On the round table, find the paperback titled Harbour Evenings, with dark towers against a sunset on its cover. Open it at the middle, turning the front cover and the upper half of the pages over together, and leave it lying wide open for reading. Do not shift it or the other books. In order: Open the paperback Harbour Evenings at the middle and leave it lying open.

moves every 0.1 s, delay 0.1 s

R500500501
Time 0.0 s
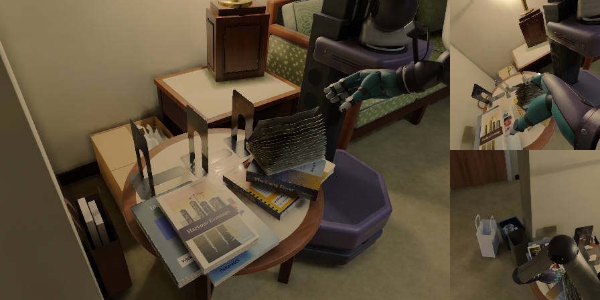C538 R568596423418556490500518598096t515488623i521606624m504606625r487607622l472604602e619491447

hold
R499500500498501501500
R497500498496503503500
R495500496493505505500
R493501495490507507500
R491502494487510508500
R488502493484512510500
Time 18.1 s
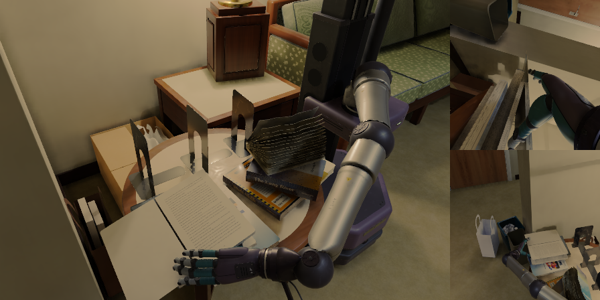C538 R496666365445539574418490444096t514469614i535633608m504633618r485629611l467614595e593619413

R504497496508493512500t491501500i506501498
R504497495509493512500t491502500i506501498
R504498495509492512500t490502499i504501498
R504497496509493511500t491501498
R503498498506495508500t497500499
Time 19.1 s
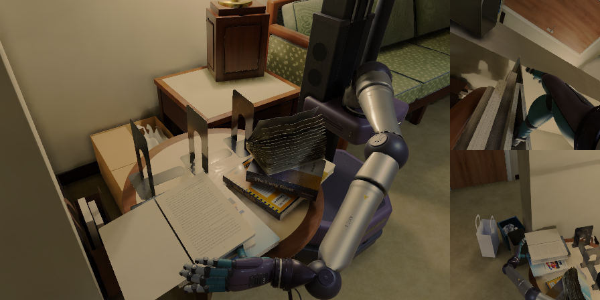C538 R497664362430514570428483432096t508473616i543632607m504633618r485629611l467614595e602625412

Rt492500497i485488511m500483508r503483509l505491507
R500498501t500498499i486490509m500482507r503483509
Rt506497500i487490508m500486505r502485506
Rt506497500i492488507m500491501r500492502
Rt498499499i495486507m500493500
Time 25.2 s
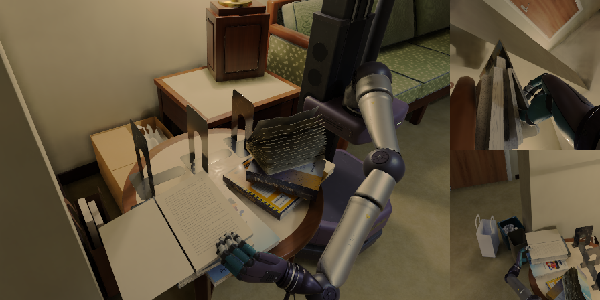C538 R504660369434488574438454437030t517520624i521565625m504565625r487560622l472562609e605638413

R496484498509499491500t497505500i500504500r500507500l501508500
R496485498509497490500t496505500r500505500l500505500
R496485498509497490500
R495485497509496490500
R494485496509496490500t496502499
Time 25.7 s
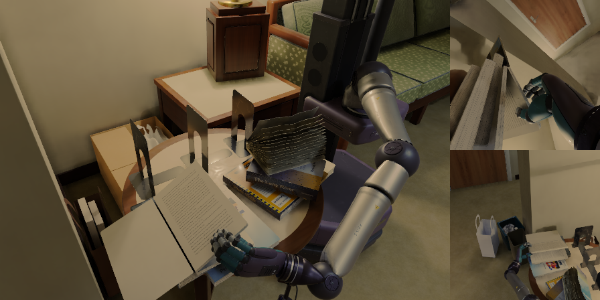C538 R502654367431487571434471430030t516525625i521570625m504570625r487570622l472572609e612627410

R491485494509496489500
R489485493509496489500t497501499
R487486491509496489500
R485487491509495489500t498501499
R484488490508495489500
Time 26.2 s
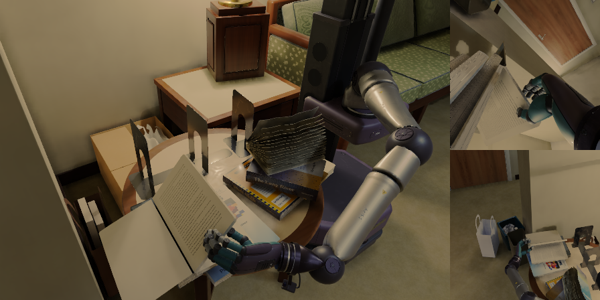C538 R497648364425489565436492424030t514524624i521570625m504570625r487570622l472572609e611617410

R484490490508496489500
R483492490508497488500t499501500
R483494490508497487500
R482496490509498487500t500501500
R482497490509498487500t501502500
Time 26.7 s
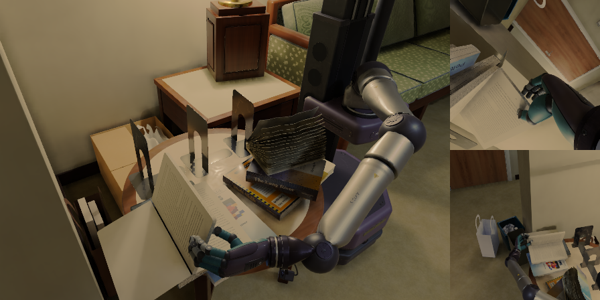C538 R490645359420495560440513421032t513523624i521570625m504570625r487570622l472572609e602609411

R483499490509498488500
R484499492509497488500t502502500
R484501493509495489500
R484502495509493490500
R485504495510491492500t501500500
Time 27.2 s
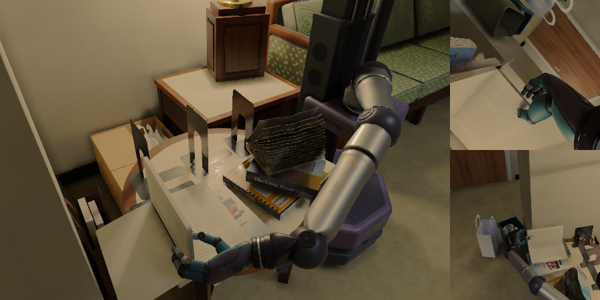C538 R483645354417501556448535422030t515525624i521570625m504570625r487570622l472572609e589609415

R486505495512489493500t500499500
R487506495513488495500t500499500
R488507496513488496500
R489508497514489498500
R490510497515488499500
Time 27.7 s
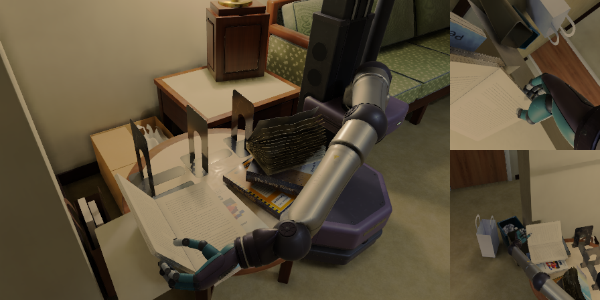C538 R476648351409499541464553423031t515524624i521570625m504571625r487571622l472572609e584609417

R490512497517488499500
R490513497517487499500
R491513497515487498500m500498499
R492513498514487498500
R493512498512488497500
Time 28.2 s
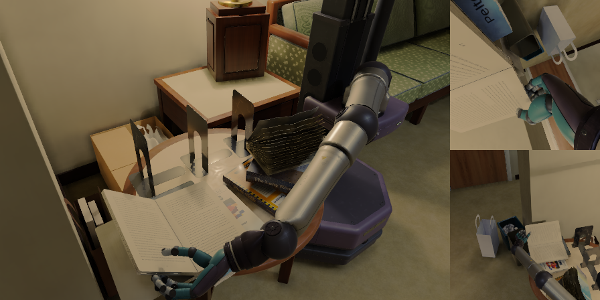C538 R472654349403492523479572433032t515524624i521570625m504571626r487571622l472572609e580610419

R494512498511489496500m500497499
R495510499510490495500
R496509499508491495500
R497507500507492496500
R498506500505494497500
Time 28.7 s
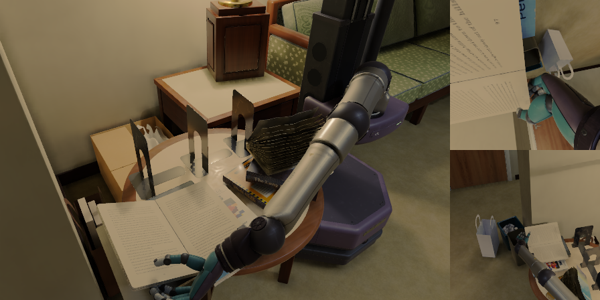C538 R469659347400496506493582444031t515524624i521570625m504571625r487571622l472572609e576610422

R499503500503496498500m500497500
hold
hold
hold
R502498498t500494500i500506500m500504499r500506500l500506500
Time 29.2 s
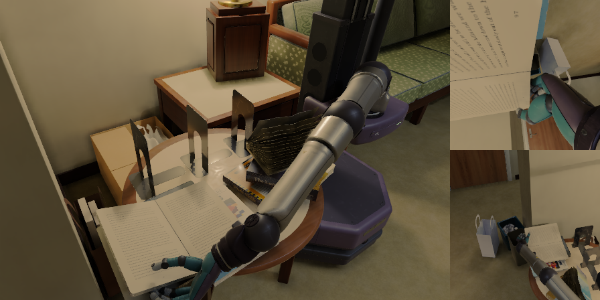C538 R469661347400498502497585447031t515524624i521570625m504570626r487571622l472572609e574609422

R503498495t500482500i500518500m499516499r500517500l500517500
R504499492500498500500t500471500i500528500m499527499r501522501l500521498
R505499491500496500500t501472499i500528498m499537497r500527500l501519495
R506497489499495500500t500481498i500520497m500523499r500520499l500515493
R508496488500494500500m501508500r500511499l500509496
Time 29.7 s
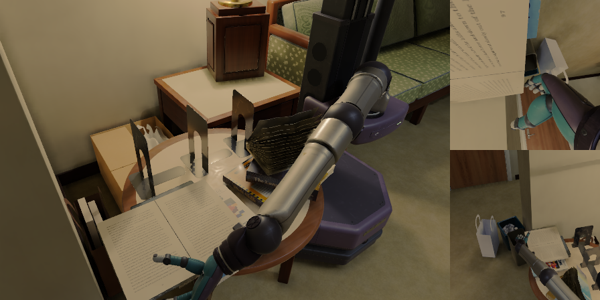C538 R470660343400498498499585447096t515491624i521604624m503609624r487603622l473599605e574611422

R511494486500495500500i500502499r500504499l499506497
R516491485i500499501
R524485486499502500500i500499501
R533477488499506500500
R541468493500507500500
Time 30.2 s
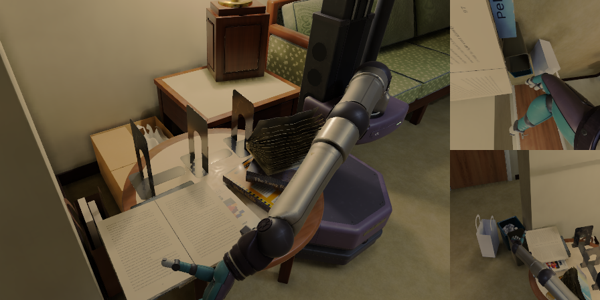C538 R478656337400498496500584446096t515488623i521606624m504607625r487607621l472605602e579608420

R544461499500506500500
R545457506
R544456510
R542457513
R538461513
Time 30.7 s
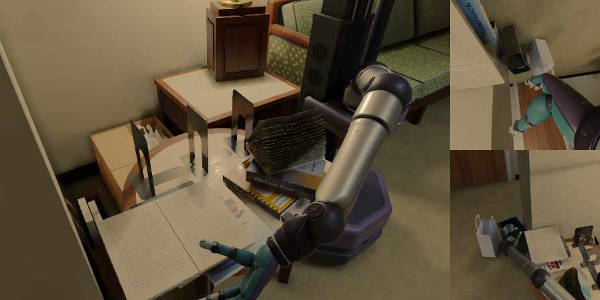C538 R499637339400498501498584446096t515488623i521606624m504607625r487607621l472605602e596585419

R530469511
R521478508
R511487505
hold
R501498502
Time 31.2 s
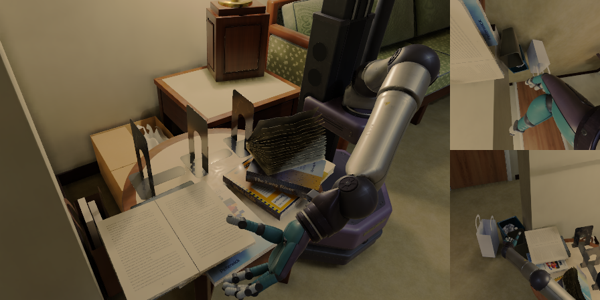C538 R506630342400498501498584446096t515488623i521606624m504607625r487607621l472605602e604574422

hold
hold
hold
hold
hold
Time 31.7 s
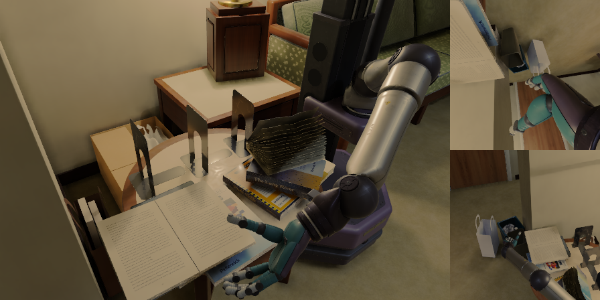C538 R506630342400498502497584446096t515488623i521606624m504607625r487607621l472605602e604574422

hold
hold
hold
hold
hold
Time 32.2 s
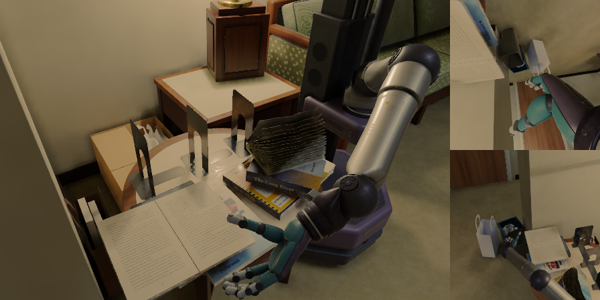C538 R506630342400498502497584446096t515488623i521606624m504607625r487607621l472605602e604574422

done
